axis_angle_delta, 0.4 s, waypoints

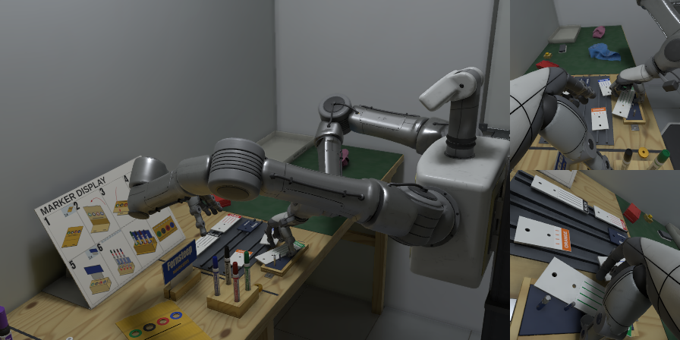R 536 1 22, 1 -1 -100, 91 -41 2, 37, tips 13 14 127, 16 87 128, 7 47 81, -11 44 72. L 622 221 209, -47 -17 -87, -35 94 0, 104, tips 9 10 133, 25 -112 135, 7 -113 135, -11 -113 131. Base. Camera -184 1319 916, 48 -79 -39, -86 -51 -3

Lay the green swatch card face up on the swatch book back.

right position: 0.0 0.0 0.0; rotation: -0.53 -0.85 -0.02 0.1; gripper: 2.4; thumb: 0.0 1.1 -0.1; index: 0.1 -1.2 -0.2; middle: 0.0 0.0 -0.4; ring: 0.0 0.0 -0.3
left position: 0.0 0.0 0.0; rotation: 0.99 0.11 0.02 0.1; thumb: 0.0 0.0 0.0; index: 0.0 0.0 0.0; middle: 0.0 0.0 0.0
base: 0.0 0.0 0.0
